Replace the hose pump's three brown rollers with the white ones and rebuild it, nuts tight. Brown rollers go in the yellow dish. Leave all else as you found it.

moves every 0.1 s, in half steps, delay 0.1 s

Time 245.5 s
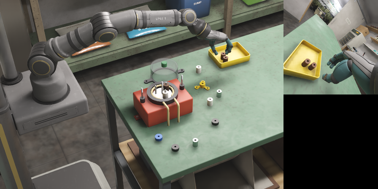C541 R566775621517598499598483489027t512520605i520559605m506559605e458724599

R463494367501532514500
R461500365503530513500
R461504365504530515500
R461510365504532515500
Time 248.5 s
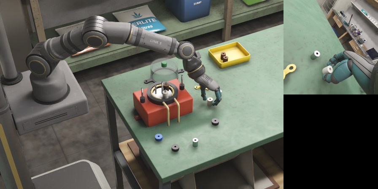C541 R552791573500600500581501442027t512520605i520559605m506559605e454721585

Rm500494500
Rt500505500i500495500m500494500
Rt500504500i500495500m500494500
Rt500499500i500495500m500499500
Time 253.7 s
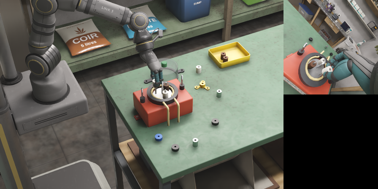C541 R503765568500600500538500408014t513525605i520551605m505551606e416693594

R500514500
R500514500
R502514499
R502512499
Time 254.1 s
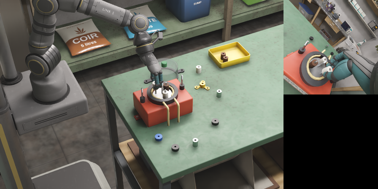C541 R502767568500600500538500408014t513525605i520551605m505551606e416693594

R502512499
R502514499
R500514500
R500514500
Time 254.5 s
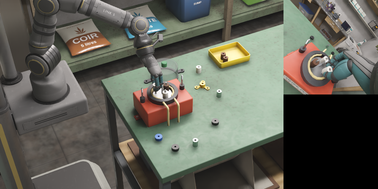C541 R503769568500600500539500408014t513525605i520551605m505551605e417693594

R500514500
R502514499
R502514499
R502510499
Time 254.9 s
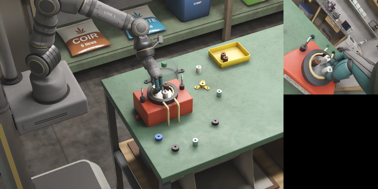C541 R503771568500600500538500408014t513525605i520551605m505551605e418693594

hold
Rt499508498
hold
hold
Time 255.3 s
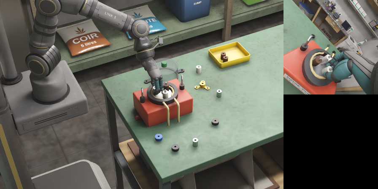C541 R503772568500600500539500408014t513525605i520551605m505551605e418693594

Rt500504499i500499499m500498499
Rt501500500i500501500m500499500
Rt500499500m500501500
Rt500499500i500502500m500502500
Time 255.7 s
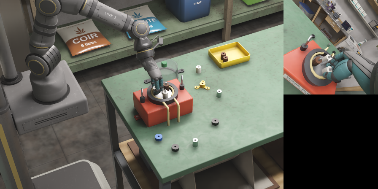C541 R503772568500600500538500408016t513524605i520552605m505552606e418693594

Rt500498500i500503500m500503500
Rt500497500i500503500m500503500
Rt500497500i500503500m500503500
hold
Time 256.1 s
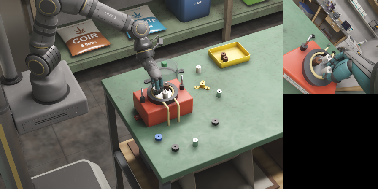C541 R503772568500600500538500408022t513521605i520556605m505556606e418693594

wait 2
R501492502
R501476502
R500454500m500501500
R500434500t500501500
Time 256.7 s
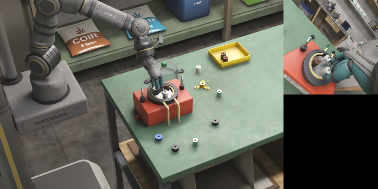C541 R503769568500600500539500408024t513520605i520556605m505556606e417693594

R504432502500498500500t500499500i500503501m500503500
R515442506499492498500i500503500
R532464515500484500500i500502500
R552484525500476500500
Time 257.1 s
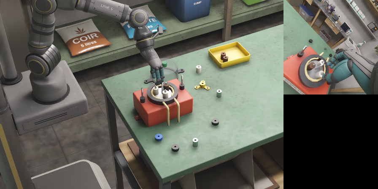C541 R504759569500600500542500409027t513520605i520559605m505559606e415692595

R555506528500474500500
R542526521500478500500
R524542512
R511554504e517508487
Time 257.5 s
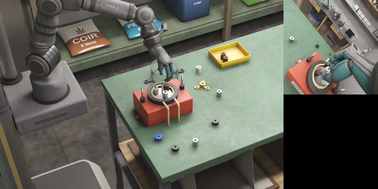C541 R512763573500600500553500415027t513519605i520559605m505559606e420694594

R504558502
R501556502
R500542500
hold
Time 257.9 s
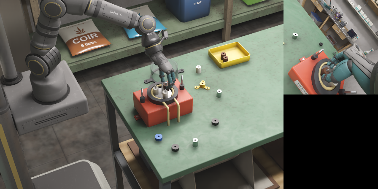C541 R512771573500600500553500415027t513519605i520559605m505559606e423695592

hold
R500504500
Rt500507499i500496500m500494499
hold
